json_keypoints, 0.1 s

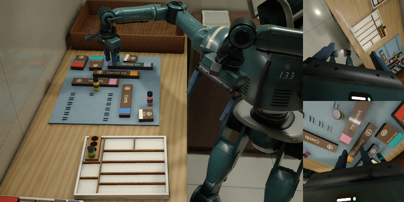R 143 -661 110, -3 1 -100, -22 -97 0, 38. L 419 -48 349, 24 -21 -95, -18 -97 17, 110. Base. Camera 1110 297 956, -62 -48 -62, -61 80 0
{"right": {"points": [146.7, -662.2, 230.0, 149.6, -633.1, 110.1, 136.7, -689.7, 110.1]}, "left": {"points": [390.2, -21.8, 462.9, 407.2, -110.4, 360.6, 431.2, 15.4, 338.2]}, "base": [0.0, 0.0, 0.000]}

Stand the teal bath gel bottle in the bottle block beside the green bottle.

{"right": {"points": [103.6, -691.2, 230.1, 109.8, -662.7, 110.1, 92.9, -718.3, 110.1]}, "left": {"points": [390.6, -21.6, 462.7, 407.5, -110.2, 360.3, 431.5, 15.6, 338.0]}, "base": [0.2, 0.1, 0.000]}
